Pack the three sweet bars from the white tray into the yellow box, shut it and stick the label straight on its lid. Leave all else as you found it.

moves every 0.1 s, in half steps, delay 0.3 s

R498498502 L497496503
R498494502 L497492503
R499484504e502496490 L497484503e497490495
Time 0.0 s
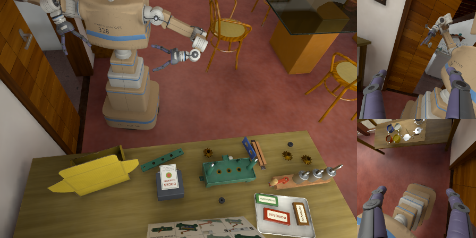C556 R363706500534590474406530482126t500426646i500574647e291652545 L471715497400507493491458590126t500575646i500426647e539718560

R499470504e501488484 L499470504e495478493
R497460503e503478484 L499458504e495466493
R497450503e505470489 L497450503e496462491
R499446504e506466491 L497446503e496460491
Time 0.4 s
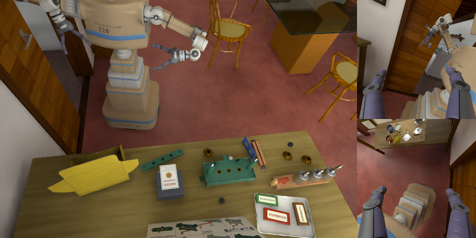C556 R363704500534590474406530482126t500426646i500574647e292652544 L471713497400507493491458590126t500575646i500426647e539718559

R500452502e506464493 L497450503e497458493
R498458502e504466493 L497454503e497460495
R498458502e504468493 L497458503e497462495
R497458503e503468495 L497458503e497460495
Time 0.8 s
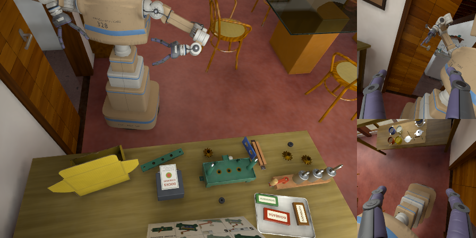C556 R363694500534590474406530482126t500426646i500574647e292646542 L471702497400507493491458590126t500575646i500426647e538710558

R497460503e503468495 L497458503e497460495
R498460502e503468495 L497460503e497460495
R498460502e504466493 L497458503e497460495
R497458503e504466493 L497456503e497460495
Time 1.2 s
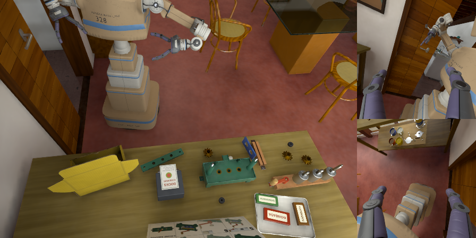C556 R363685500534590474406530482126t500426646i500574647e293638541 L471694497400507493491458590126t500575646i500426647e538702558

R499454504e503464495 L499454504e497458495
R500458502e503464495 L499456504e497458495
R498458502e503462497 L497456503e497458495
R498460502e500462498 L497458503e497460495
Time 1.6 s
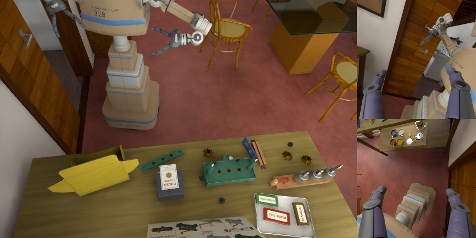C556 R363676500534590474406530482126t500426646i500574647e293631540 L471685497400507493491458590126t500575646i500426647e537694557

R497466503e498466498 L497466503e497462497
R497478503e499476496 L497478503e497474497
hold
hold
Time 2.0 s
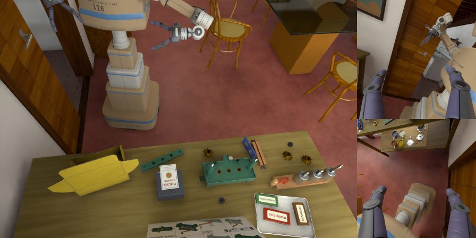C556 R363669500534590474406530482126t500426646i500574647e294623540 L471678497400507493491458590126t500575646i500426647e537685556

L497496503
hold
hold
hold
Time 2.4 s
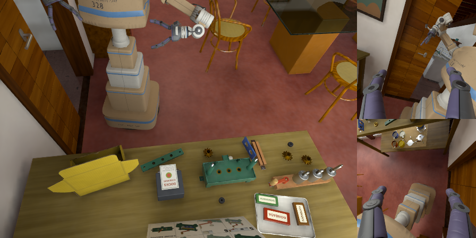C556 R363667500534590474406530482126t500426646i500574647e293620539 L471675497400507493491458590126t500575646i500426647e536682556

L497496503496500499500
L496496499492500498500
L495496497486500497500
L493494492478500497500
L494494489472500496500e493498486
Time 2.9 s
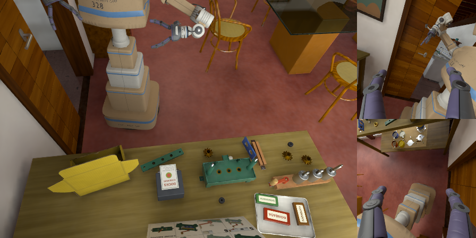C556 R363667500534590474406530482126t500426646i500574647e293620539 L471675497400507493491459591126t500575646i500426647e536682556

L493494486464500494500e494498482
L491492484459500493500e496494483
L492492480453500492500e496490483
L491490476445500490500e494490482
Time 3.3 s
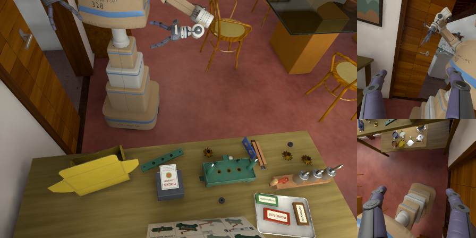C556 R363666500534590474406530482126t500426646i500574647e293620539 L471675494401508492490473596126t500575646i500426647e536681555

L490490473439500487500e495488478
L488492473437502486500e493488476
L482498469432504483500e491486474
L476506470431508481500e488486471
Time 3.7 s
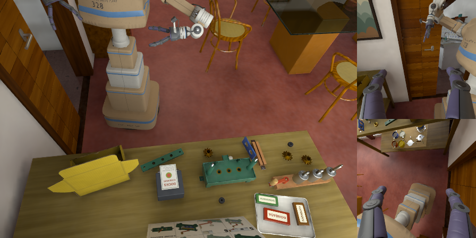C556 R363666500534590474406530482126t500426646i500574647e293619539 L470674490401510490490503599126t500575646i500426647e535679551

L474510470427510478500e488484469
L472514469424512475500e486484468
L472516469422516471500
L472518469417520467500
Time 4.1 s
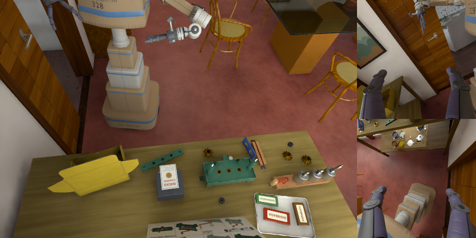C556 R363666500534590474406530482126t500426646i500574647e293619539 L467674483402516486496549587126t500575646i500426647e533677546

L476516468417522467500
L479516467416524465500
L481516467412526460500
L487516464411530456500
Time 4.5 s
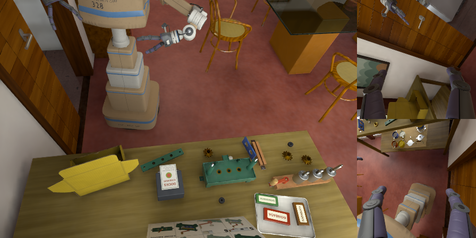C556 R363666500534590474406530482126t500426646i500574647e293619539 L461679475405528485520590539126t500575646i500426647e530672539

L496514464414534454500e484454472
L502512464413538450500e485450476
L510508463415542449500e482448480
R499498504 L519506461416544445500e484448480
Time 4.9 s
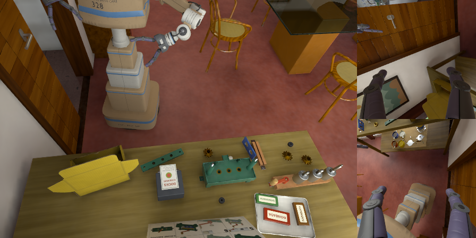C556 R363667500534590474406530482126t500426646i500574647e293619539 L458684467412543481547585474126t500575646i500426647e527666533

L529502459419546441500e481448484
L535498463425546439500e482448488
L545498463431548434500e480446489
L553494465437550433500e479448491
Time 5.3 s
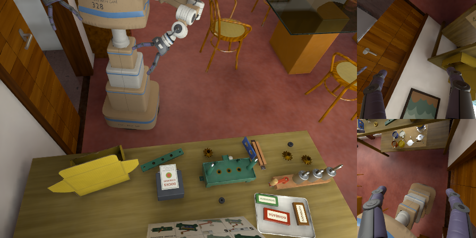C556 R363667500534590474406530482126t500426646i500574647e293620539 L460687458425560474551530420126t500575646i500426647e524655529

L560490468444550430500e479448493
L568484472450548430500e482450498
L575476474456546429500e483450502
L579470476462544430500e483452504
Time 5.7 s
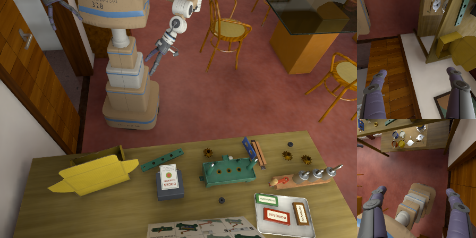C556 R363667500534590474406530482126t500426646i500574647e293619539 L471687449445575463517467407126t500575646i500426647e521644528

L582464481470540432500e482454506
L581458487476538433500e484458509
L580454491481534438500e486462509
L577454494484530441500e488466510
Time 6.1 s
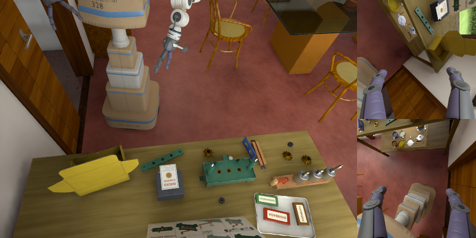C556 R363667500534590474406530482126t500426646i500574647e293619539 L488683442471582451463443427126t500575646i500426647e518633529

L574452500488526444500e488468510
L567454502492522451500e488472508
L558456505495518458500e489476506
L550460505496514462500e490480506
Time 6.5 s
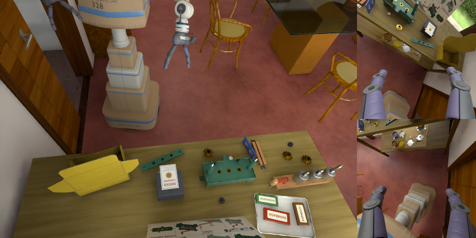C556 R363667500534590474406530482126t500426646i500574647e293619539 L504676439492582444427457447126t500575646i500426647e516625532

L541466507499512469500e490484506
L533470507499510475500
L525476508500506482500
L515484505499504487500
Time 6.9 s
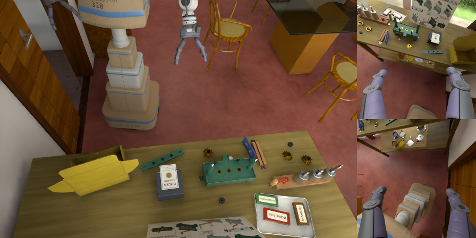C556 R363667500534590474406530482126t500426646i500574647e293619539 L520666439512578439408486463126t500575646i500426647e515620535

L503492505
hold
L497496503
hold
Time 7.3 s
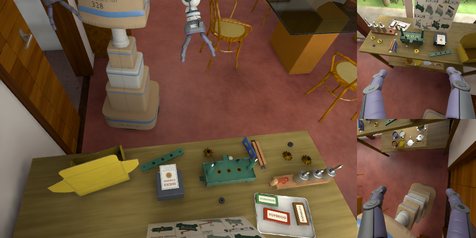C556 R363667500534590474406530482126t500426646i500574647e293619539 L526661439520576438405499468126t500575646i500426647e515617536

hold
hold
L497496503
L497494505
L496492507
L497494505
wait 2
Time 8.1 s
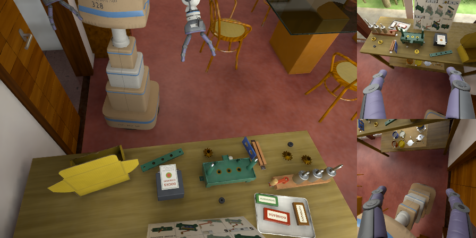C556 R363667500534590474406530482126t500426646i500574647e293619539 L527661440520576438405500469126t500575646i500426647e515617537

R499500496498498502500 L499512506502502498500t500499500i500501500
R498502489495496505500e508492502 L499530506504504499500e508522490
R500506480492492508500e512484503 L502554509508506502500
R503508470488490510500e516482501 L506572511510508502500
R503510460485486513500e521482498 L506586511512512503500
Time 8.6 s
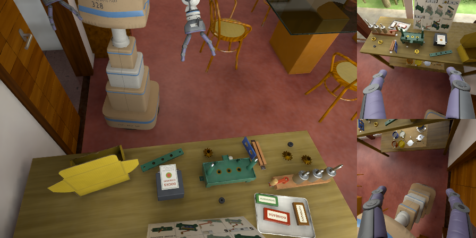C556 R363667500534590474406530482126t500426646i500574647e294619539 L526661440520576438405500469126t500575646i500426647e515617537

R502512455484484515500e527482498 L506594511514514503500
R500512453482486515500e527484498 L506594511514512503500
R500514455482486515500e525486497 L505594513512512503500
R499512459483486513500e526486495 L503590513512512503500
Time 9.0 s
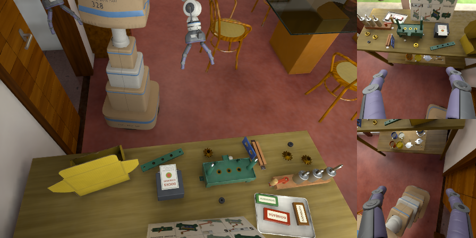C556 R364669493529590469406521472126t500426646i500574647e297615540 L528677442516580443403501475126t500574646i500427647e520624536

R499508467487488512500e522492493 L504578511512510503500
R499506475490490508500 L502562511508508502500
R499506485493494505500 L501538506504506501500
R499502496 L499516506
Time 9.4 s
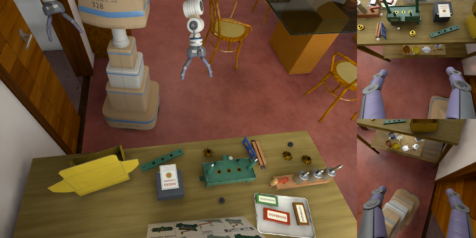C556 R364672482523589462408507460126t500426646i500574647e302612539 L529698443509586449401501484126t500574646i500427647e523633534

R498498502498500502500 L497502505
hold
hold
hold
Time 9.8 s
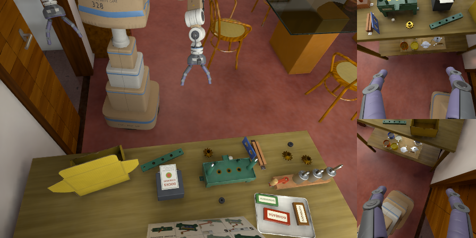C556 R364674478521588458410501456126t500426646i500574647e304612538 L530708444506588453401501488126t500574646i500427647e523637532

hold
R497496503
R497496505
R497496505
hold
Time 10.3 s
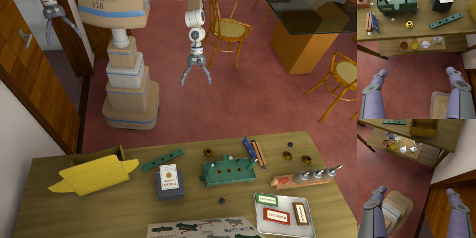C556 R364674478521588458410500456126t500426646i500574647e305612538 L530708445506588453401501488126t500574646i500427647e523637532

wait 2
B501503499
B504508498
B507513497
B511519495
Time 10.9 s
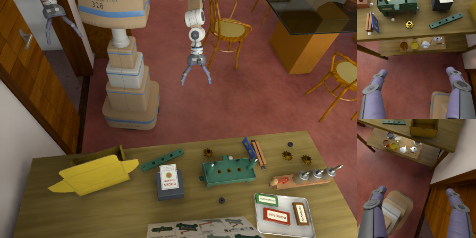C556 R364673478521588458410500456126t500426646i500574647e304611539 L530708445506588453401501488126t500574646i500427647e523637532

B513524493
B516529492
B519534491
B522539490
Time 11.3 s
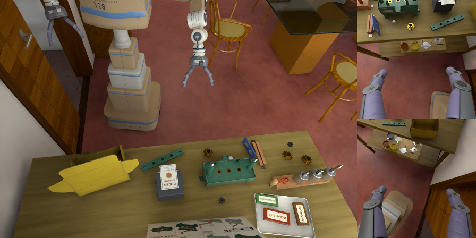C556 R368673476520588458410500457126t500426646i500574647e309612536 L533708440506588453401501489126t500574646i500427647e528637528

B523543489
B526548487
B529552486
B531555485
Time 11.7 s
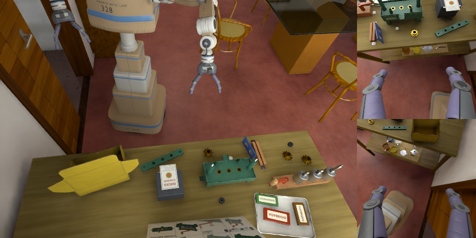C556 R377673469519588457409500459126t500426646i500574647e321612530 L541708430505588453400501492126t500574646i500427647e540637516

B531556485
L497494503500500500500 B533560484
B534561484
B536564483
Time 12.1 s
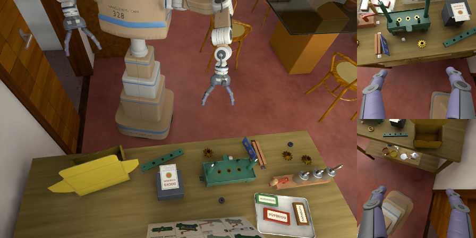C556 R395673455517588456407500463126t500426646i500574647e340612520 L557708409503588453400501496126t500574646i500427647e557637497

B536565482
B536565482
L497494505 B537566483
B536565483
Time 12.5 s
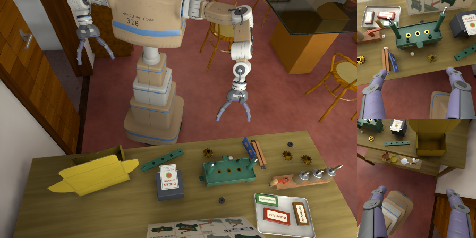C556 R413673439515588455405500467126t500426646i500574647e361612506 L573708385500588453400501501126t500574646i500427647e577637473

B536565483
B535563483
B534560484
B533560484
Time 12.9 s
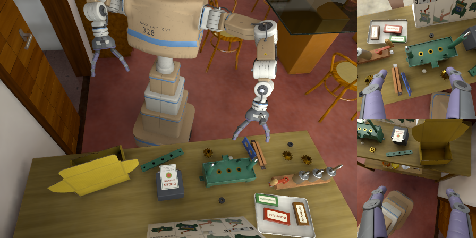C556 R432673421513588455404500472126t500426646i500574647e384612491 L589708359498588453400501506126t500574646i500427647e598637446

B531556485
B529552486
B527549487
B525545488
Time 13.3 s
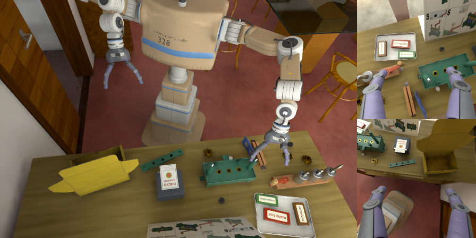C556 R449673403511588454403500477126t500426646i500574647e404612476 L602708333495588453401501511126t500574646i500427647e616637420

B523541489
B521538490
B518533491
B515528492
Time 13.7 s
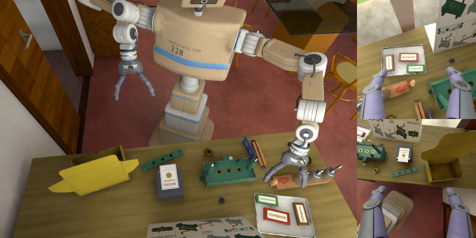C556 R462673389509588454402500481126t500426646i500574647e419612463 L612708313494588453401501515126t500574646i500427647e629637399

B512521494
B509516496
B506511497
hold
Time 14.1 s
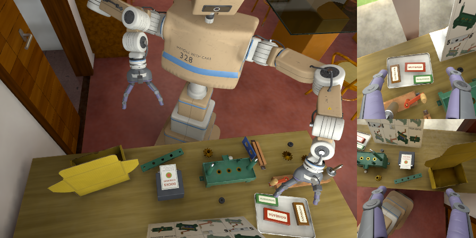C556 R470673378507588454401500484126t500426646i500574647e430612453 L619708298492588453402501518126t500574646i500427647e638637384

hold
hold
hold
hold
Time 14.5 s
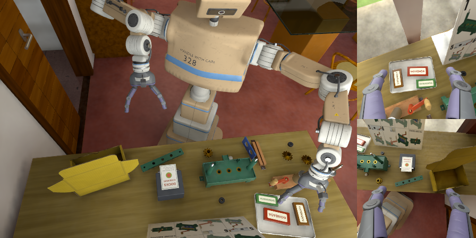C556 R473673375507588454401500485126t500426646i500574647e433612450 L620708293492588453402501519126t500574646i500427647e641637379

L501516504
L500534508
L500560510500502500500
L499586512502502500500
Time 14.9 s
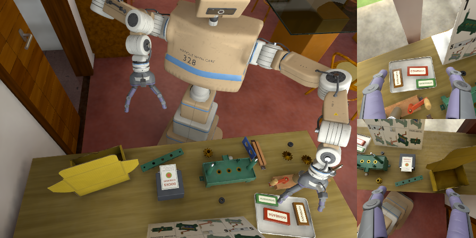C556 R472673375507588454401500485126t500426646i500574647e434611450 L620708293492588453402501518126t500574646i500427647e640637379

L499600514502502500500
L499604512502502500500
L500604508
L498594500
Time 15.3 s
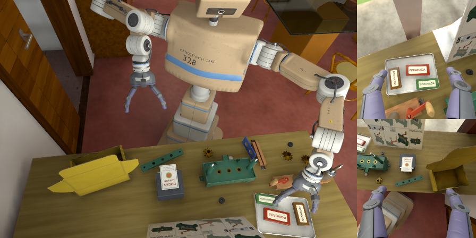C556 R473673375507588454401500485126t500426646i500574647e434611450 L620721294491589455402501519126t500574646i500427647e642643378

L497570497
L498548498
L498520500
hold
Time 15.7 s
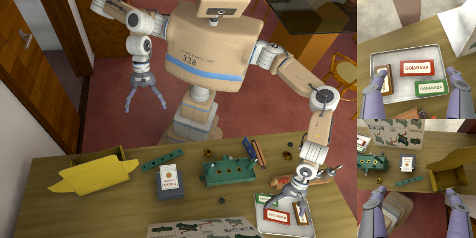C556 R473673375507588454401500485126t500426646i500574647e434612450 L620744295491589456402500520126t500574646i500427647e639655375

L497496503500502500500
hold
hold
hold
